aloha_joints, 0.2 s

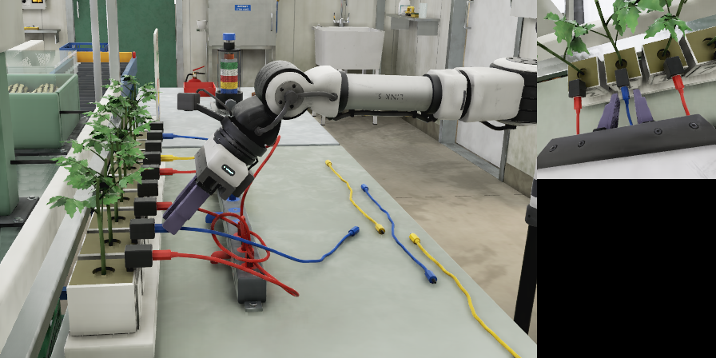R joints -39 89 85 48 90 53 6, 1044 142 125, 62 -15 -77, -24 -97 0, 25. Torso joints 667. Base. Camera 1233 958 432, -35 -89 -29, -93 36 2
[-0.673, 1.550, 1.487, 0.831, 1.575, 0.924, 0.102, 0.23, 0.667, 0.000, 0.000, 0.000]

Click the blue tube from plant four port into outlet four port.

[-0.757, 1.585, 1.488, 0.966, 1.582, 0.950, 0.036, 0.23, 0.667, 0.000, 0.000, 0.000]
